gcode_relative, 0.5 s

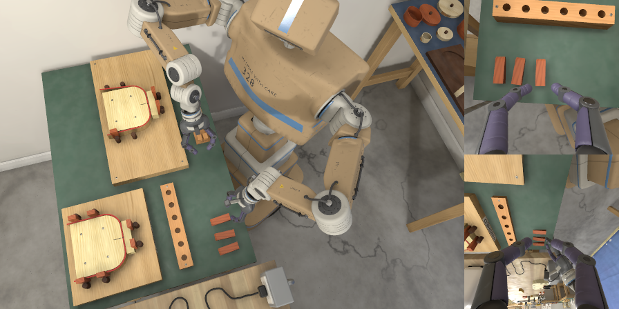R 359 0 242, 8 37 -93, -92 40 7, 31, tips 0 -24 146, 0 24 146. L 394 199 86, 36 -16 -92, -33 -94 3, 32, tips 0 24 146, 0 -24 147. Base. Camera 644 374 1327, -30 -25 -92, -75 66 6

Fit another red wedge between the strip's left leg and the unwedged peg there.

T1 G91 G1 X-0.7 Y0.1 Z-0.3
T2 G91 G1 X3.5 Y1.3 Z-35.4 A-0.4 B-4.2 C-2.7 S32.3
